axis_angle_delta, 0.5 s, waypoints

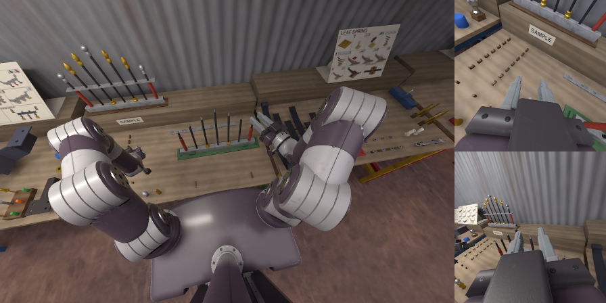R 397 -217 425, 90 43 0, 43 -90 0, 32. L 483 393 211, 74 35 -57, 43 -90 0, 37. Base. Camera -4 -16 915, 48 -9 -87, -19 -98 0

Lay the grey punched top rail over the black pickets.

right position: 0.7 0.2 -0.2; rotation: 0.33 -0.82 0.47 0.2
left position: 0.6 0.2 -0.4; rotation: -0.30 0.95 0.00 0.4
base: 11.6 3.7 -0.2
